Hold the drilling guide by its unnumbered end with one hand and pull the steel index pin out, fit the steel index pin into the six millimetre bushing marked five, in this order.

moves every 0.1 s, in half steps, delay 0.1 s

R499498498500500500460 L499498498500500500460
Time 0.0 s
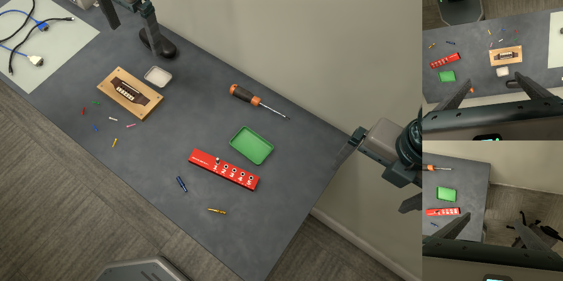C565 R563651293500600500579500439128e560595208 L443641380500600500420500561128e363587353

R485502503500500500460 L504504488497492500460
R466508512500498500460 L514514471490482497460
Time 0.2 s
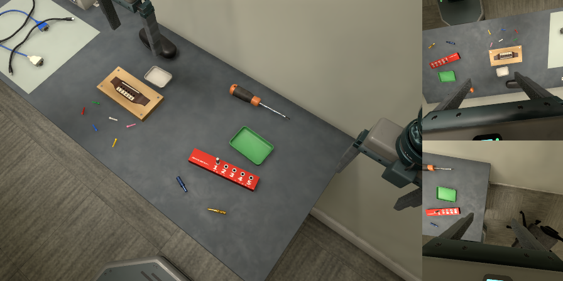C565 R563651293500600500579500439095e560595208 L443641380500600500420500560110e362587353

R439516524500496500460 L525530448482466496465
R417524535500494500464 L535544431474452494500
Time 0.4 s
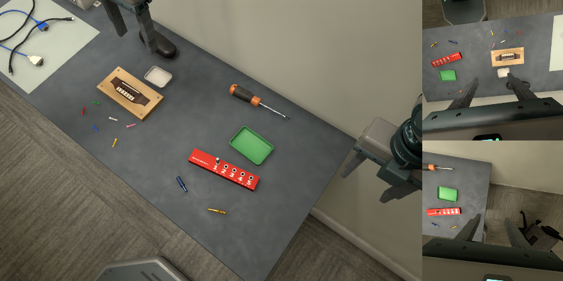C565 R561652294500600500580500439055e559595209 L444643377501600497417502556071e363587353

R400530542500492500500e484504550 L542552421470442492500
R392534545500492500500e480502558 L546556416467438492500
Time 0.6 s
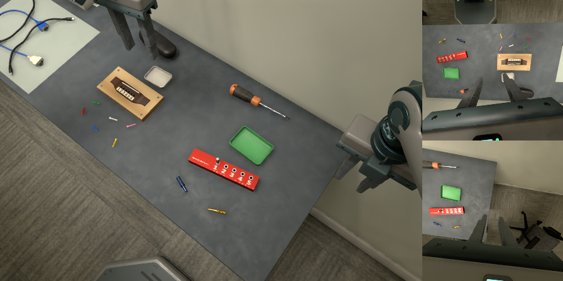C565 R556653296500600500580500440034e559595211 L446645374502600493412505548060e363589354

R391538543500492500500 L547560415467436492500
R391540543501492502500 L547562415466436490500e492538513
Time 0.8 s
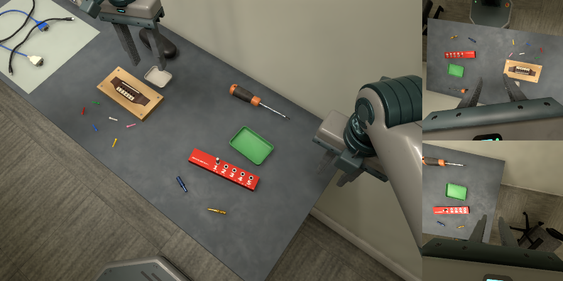C565 R546657301500600500582500443034e557595215 L451651366507598483405512527060e363591355

R392542545501492502500 L547566418466436490500e486540512
R392544545501492502500 L547568420464436491500e481540511
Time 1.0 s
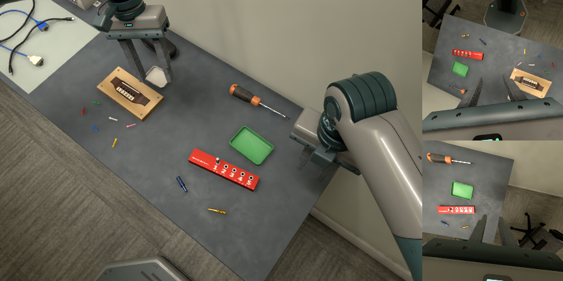C565 R539659303500600499583499444034e556596220 L453655361511597478402515514060e363594356

R394546544500492500500 L544570424464436491500e479548512
R395548542500492500500 L544572427464434491500e476550512
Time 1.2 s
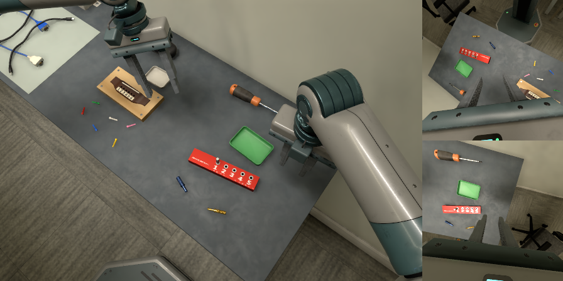C565 R529664308500600500584500446034e554596225 L458662353520593470402518490060e361597356

R397552541500492500500 L543574433466434490500
R397554541501492502500 L543578436466434490500
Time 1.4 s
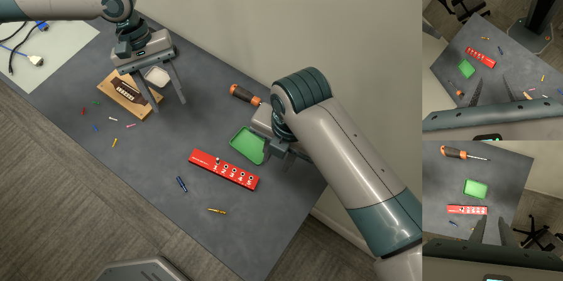C565 R523667311500600499585499448034e551598231 L461666349526591467405518476060e359600357

R398560540501492502500 L540580439466436490500
R401562541503492500500e459530571 L538582443466436490500
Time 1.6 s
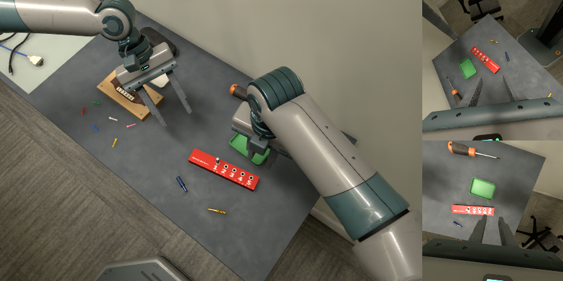C565 R513672315500600499587499450034e548599237 L465674342536586463413517453060e357604358

R405568538e457532570 L536586447466436490500
R409572538503492500500e455536568 L535588453466436490500
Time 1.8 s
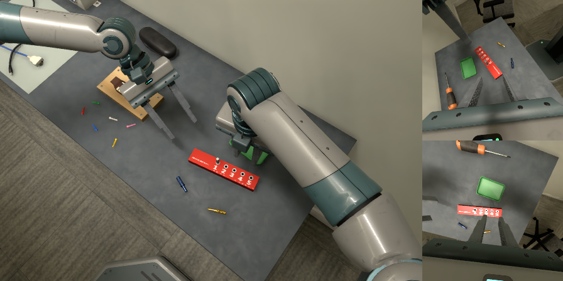C565 R505677319500600500588500452034e545602242 L468681338544581463423513437060e355608359

R420570532 L532582458469440490500
R432564526501494502500 L526572467473448492500
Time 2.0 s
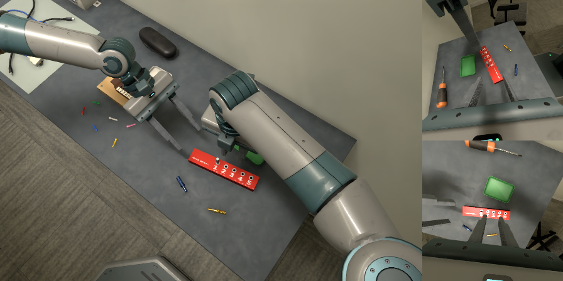C565 R498683322500600500589500453034e542604248 L471688335553577464436508424060e354612359

R449550519 L519554474481460494500
R466536512500496500500 L512538482487472495500
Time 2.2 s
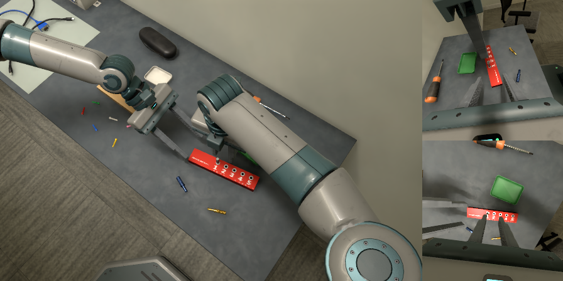C565 R493687324500600500589500454034e539607252 L473693333558574466445504417060e353614360

R482520506 L506520488
L503508493496492498500
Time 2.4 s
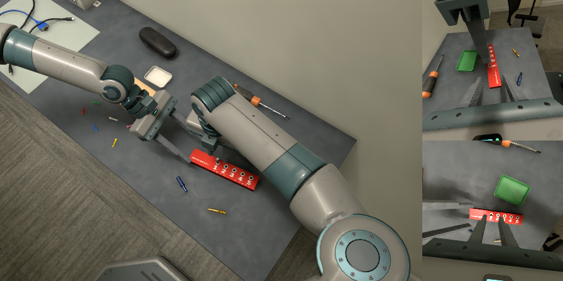C565 R490691325500600500590500456034e537609255 L474697331563571468454501411060e354615360

hold
L500500497
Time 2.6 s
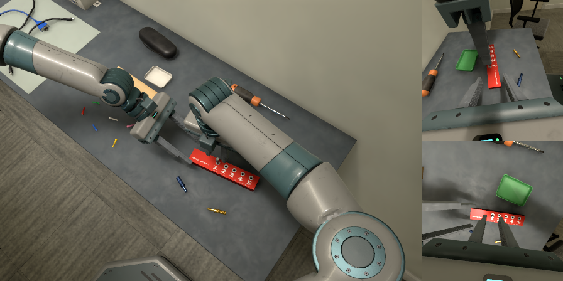C565 R489692326500600500590499456034e536610256 L474698331563571469456500410060e354615360

Le510498500
hold
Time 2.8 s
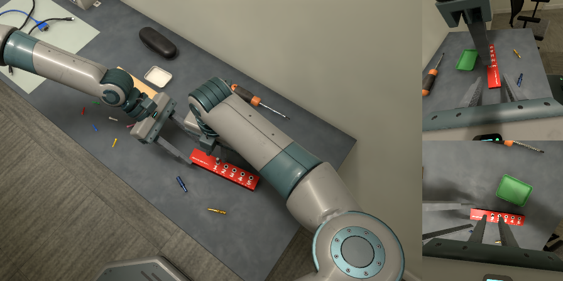C565 R489692326500600500590500456034e536610256 L474698331564570469456500410060e354615360

hold
hold
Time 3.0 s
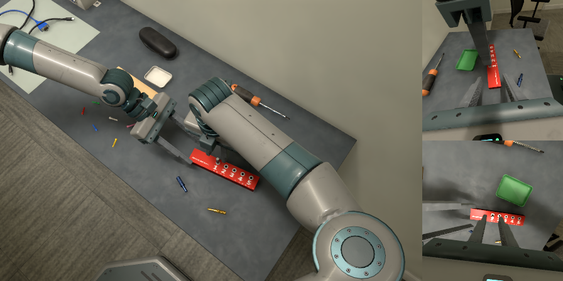C565 R489692326500600500590500456034e536610256 L474698331564570469456500410060e354615360

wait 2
R499496496 L501498494
R501496494 L501496494
hold
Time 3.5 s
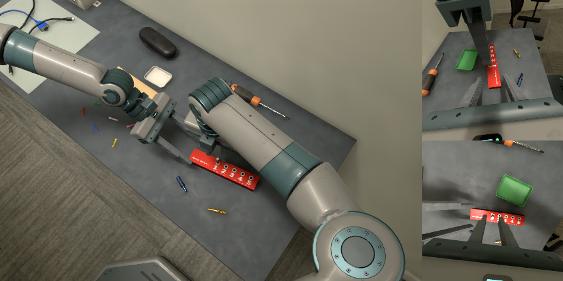C565 R489692326500600500590500456034e536610256 L474698331564570469456500410060e354614360

hold
hold
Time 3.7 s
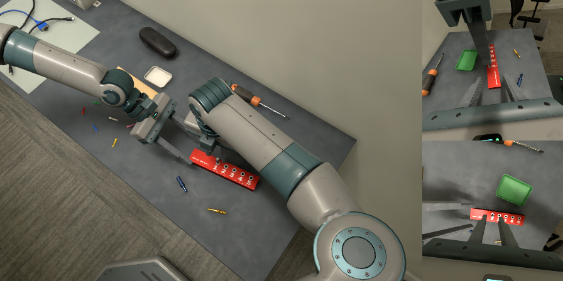C565 R489692325500600500590500456034e536610256 L474698330564570469456500410060e355614360

R500500497 L502500496
R499510496 L510514490
R499522496 L521530485
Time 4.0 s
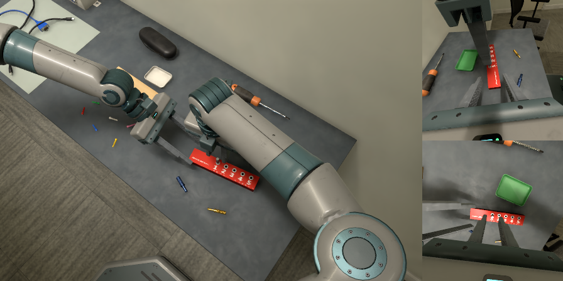C565 R489692325500600500590500456034e536610256 L474698330564570469456500410060e355614360

R499536496 L526542481
R499542496 L523542484
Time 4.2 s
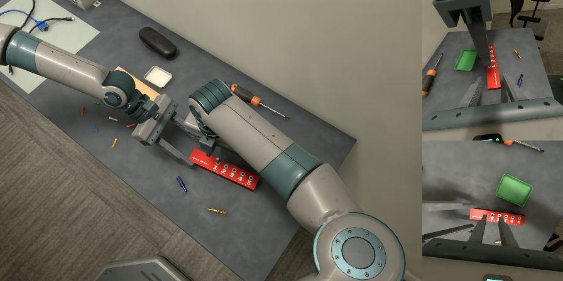C565 R489693325500600500590500456034e536611256 L475700330564571469456500410060e357614360

R499542496 L515534487
R499536496 L507522493
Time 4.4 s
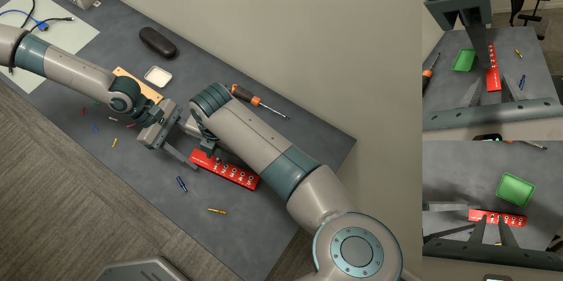C565 R489696325500600500590500456034e536613256 L477702329564571469456500410060e360616360

R500524497
R500516497
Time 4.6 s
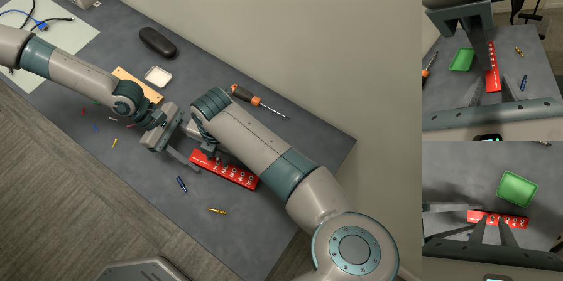C565 R489700325500600500590500456034e536615257 L478706328564571469456500410060e362617360

R500508497501500502500
hold
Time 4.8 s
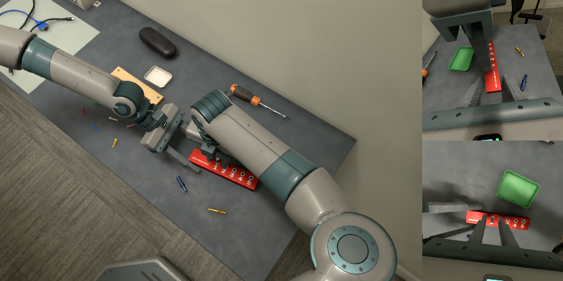C565 R489701325500600500590500456034e536616257 L478706328564570469456500410060e362617361

hold
L500498497501500502460
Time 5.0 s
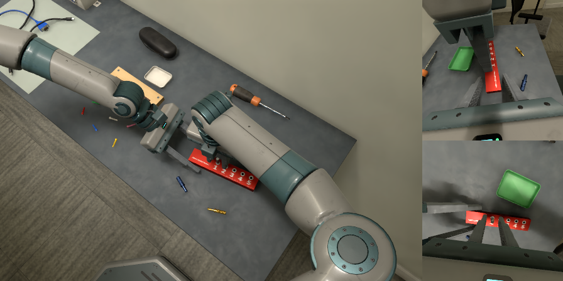C565 R489702325500600500590500456034e537616256 L478706328564570469456500410060e362617361

L500498497501500502460
L500498497500500500460
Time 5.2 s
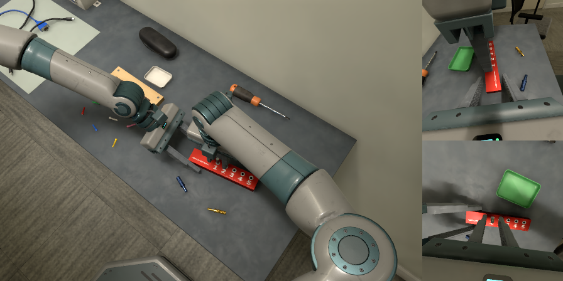C565 R489702325500600500590500456034e537617256 L479706328564571469456500410042e362617361

L500498497500500500490
R500498497500500500466 L500498497500500500490
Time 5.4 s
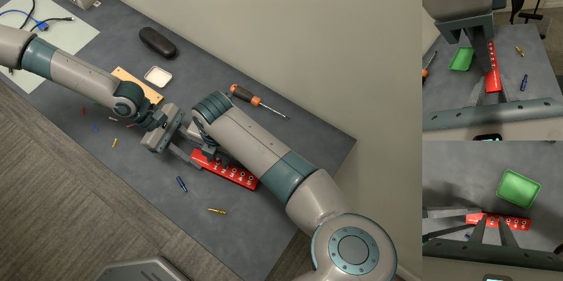C565 R489702325500600500590500456034e537617256 L479706328564571469456500410040e362617361

L499500496500500500490
L499502496
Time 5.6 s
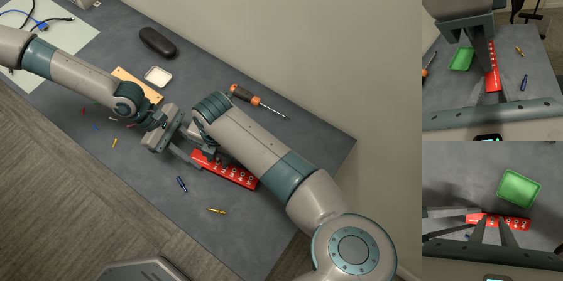C565 R489702325500600500590500456034e537617256 L479706328564571469456500410040e362617361

hold
L499504496
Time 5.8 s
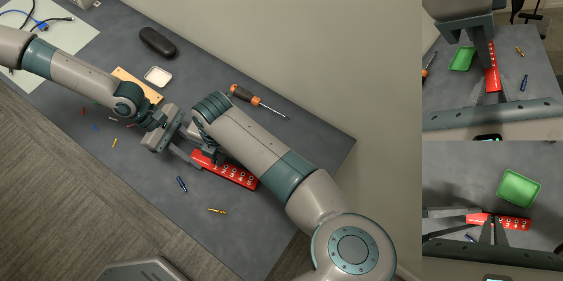C565 R489702325500600500590500456008e537617256 L479706328564570469456500410040e362617361

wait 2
R500496497
R499492498e495492503
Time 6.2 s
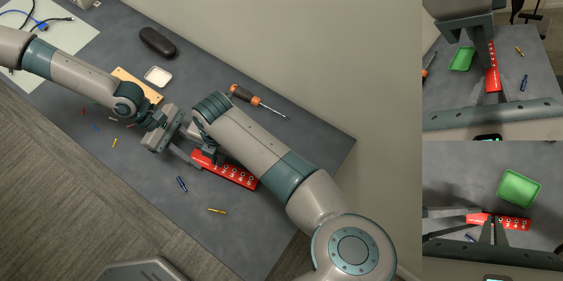C565 R489702325500600500590500456008e537617256 L479706328564570469456500410040e362617361

R499482498
R499472498
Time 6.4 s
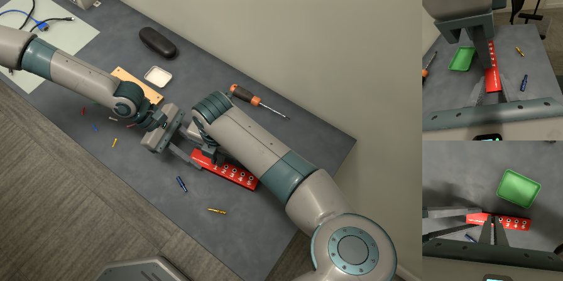C565 R489702325500600500590500456008e537616256 L479706328564570469456500410040e362617361

R499462498
R499458498
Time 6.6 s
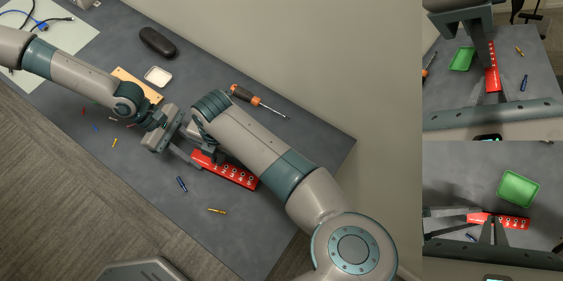C565 R489700325500600500590500456008e536615257 L479706328564570469456500410040e362617361

R502460496
R508468494
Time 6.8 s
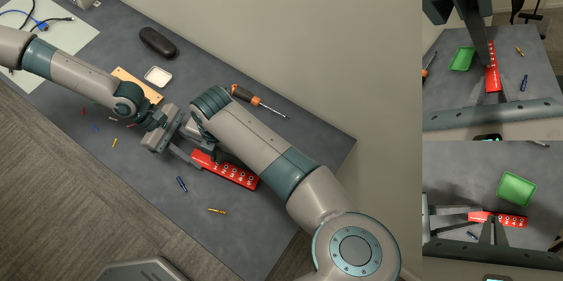C565 R489697325500600500590500456008e536613256 L479706328564570469456500410040e362617361

R526476484
R546484475 L500504497501500502500
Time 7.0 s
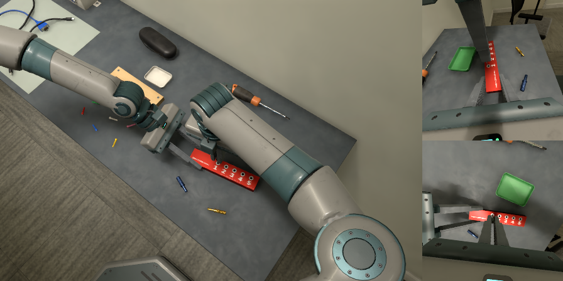C565 R489694325500600500590500456008e537612256 L479706328564570469456500410040e362617361

R568490464
R586498456e552498439
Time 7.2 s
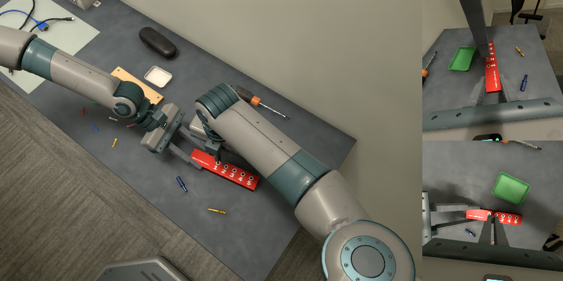C565 R493693323500600500590500456008e539611253 L479706328564570469456500410040e362617361

R590504454
R585510457
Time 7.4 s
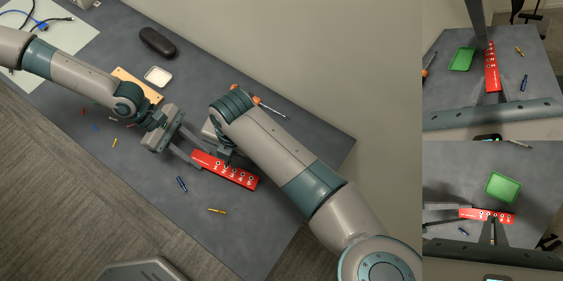C565 R500693319500600500590500456008e543611249 L479706328564570469456500410040e362618361

R566512465
R548514474
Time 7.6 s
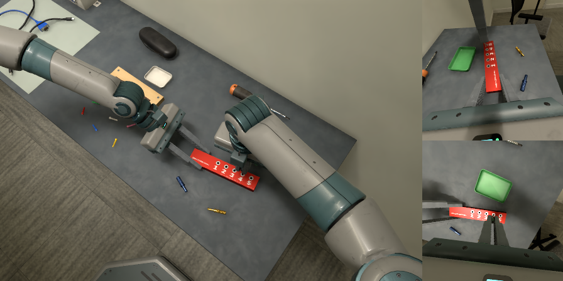C565 R507694316499600500590501456008e547611244 L479706328564570469456500410040e362618361

R528512485
R516510491
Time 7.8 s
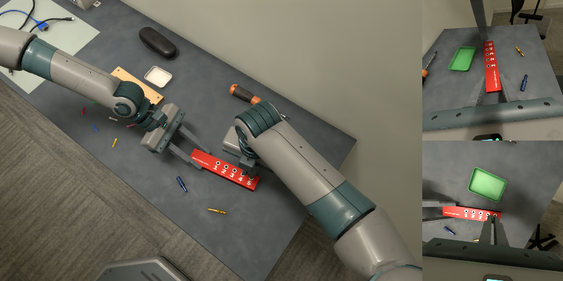C565 R510695314499600500590501456008e549612240 L479706328564570469456500410040e362618361

hold
hold
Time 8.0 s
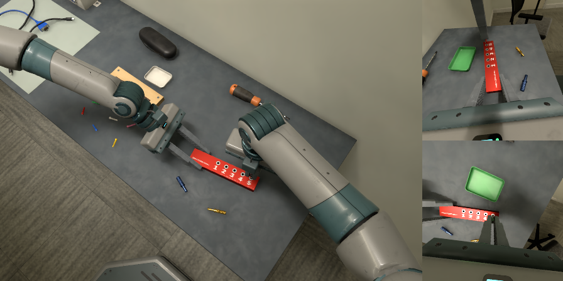C565 R511696314500600500590500456008e550613239 L479706328564570469456500410040e362618361

hold
hold
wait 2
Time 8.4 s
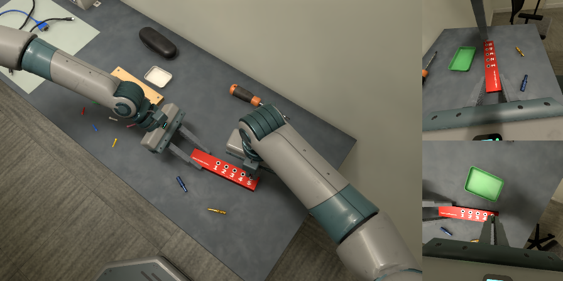C565 R512696314500600500590500456008e550613239 L479706328564570469456500410040e362617361

hold
hold
hold
R497498500
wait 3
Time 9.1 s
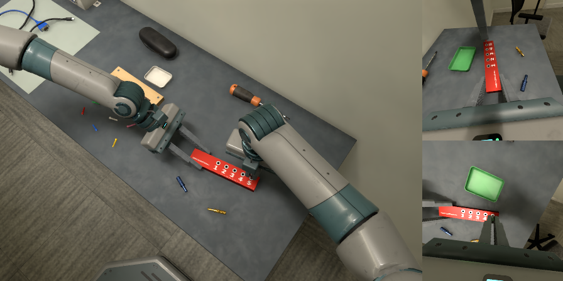C565 R511696314500600500590500456008e550613239 L479706328564570469456500410040e362617361

hold
R500500497
R500502497
R502504499
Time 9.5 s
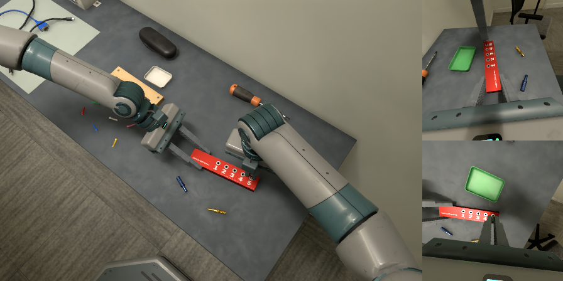C565 R511696314500600500590500456008e550613240 L479706328564570469456500410040e362617361

R502506499
R502508499
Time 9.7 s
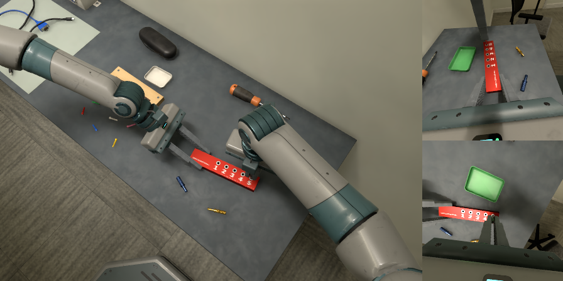C565 R511697314500600500590500456008e550613239 L479706328564570469456500410040e362617361

R500512497
R500514497
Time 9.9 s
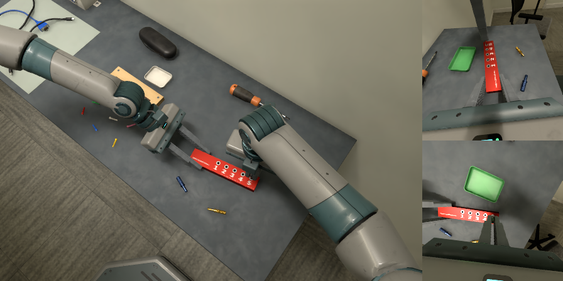C565 R512697314500600500590500456008e550613240 L479706328564570469456500410040e362617361

R499516498
R499514498
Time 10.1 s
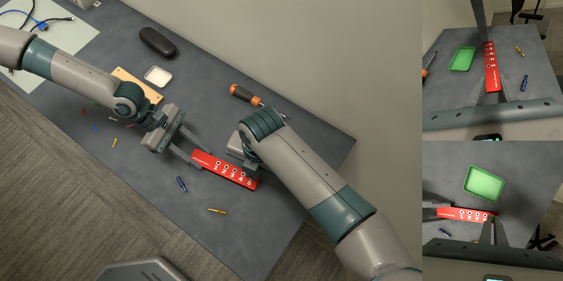C565 R512699314500600500590500456008e550614240 L479706328564570469456500410040e362617361

R499514498
R499514498
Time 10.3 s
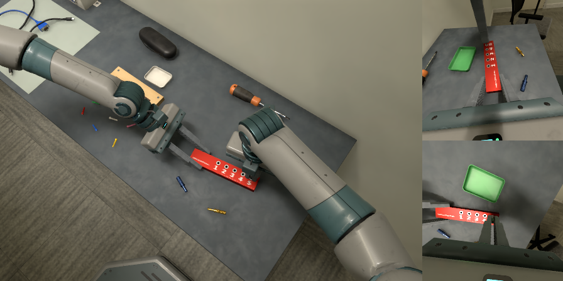C565 R512700314500600500590500456008e550615240 L479706328564570469456500410040e362617361

R499514498
R499516498
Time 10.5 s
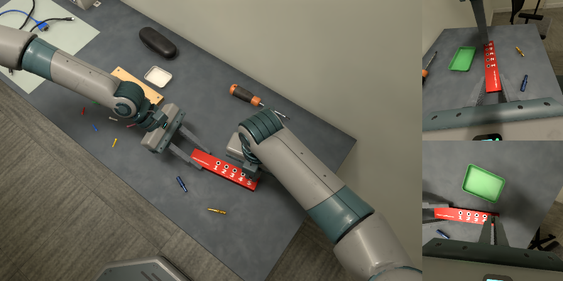C565 R512701314500600500590500456008e550616240 L479706328564570469456500410040e362617361

hold
hold
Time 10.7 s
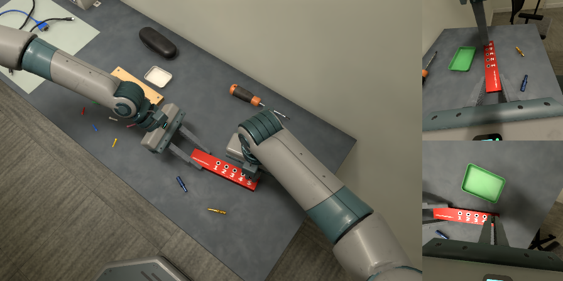C565 R512702314500600500590500456008e550616240 L479706328564570469456500410040e362617361

hold
R499502498500500500526 L499500496500500500520
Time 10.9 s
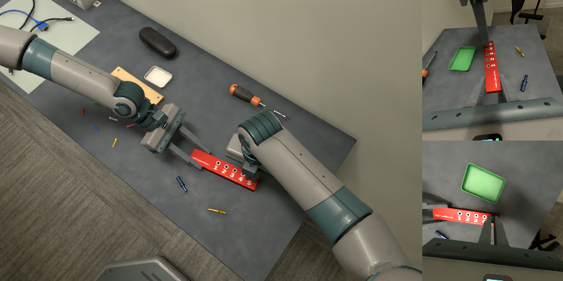C565 R512702314500600500590500456008e550617240 L479706328564570469456500410040e362617361

R499498498 L499498496
L500496497
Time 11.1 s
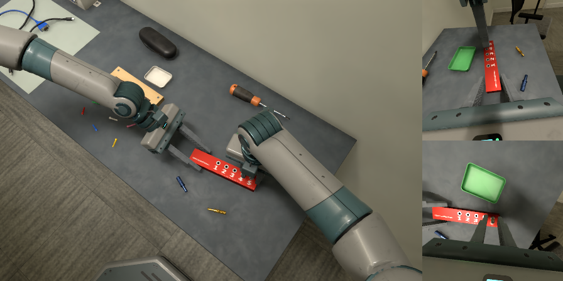C565 R511703314500600500590500456034e550617240 L479707328564571469456500410060e362617361

R500486497 L499488498
R499476496 L494476499
